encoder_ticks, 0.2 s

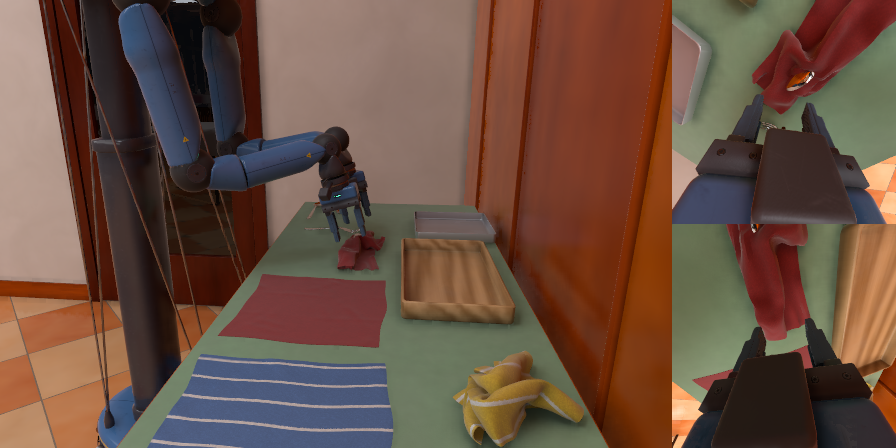R joints -33 5 96 -8 -88 -58, 462 -3 82, 26 1 -96, 96 1 26, 58. L joints -9 -4 106 -3 -87 -55, 463 165 83, 26 0 -96, -87 -43 -24, 57. Torso joints 728. Base. Camera 597 -1183 468, -14 95 -29, 99 14 -1
1672,2103,3142,1958,1049,1384,58,1946,1999,3258,2019,1059,1417,57,728,0,0,2048

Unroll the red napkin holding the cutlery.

1691,2128,3110,1970,1035,1365,58,1956,2028,3226,2024,1042,1501,57,728,0,0,2048
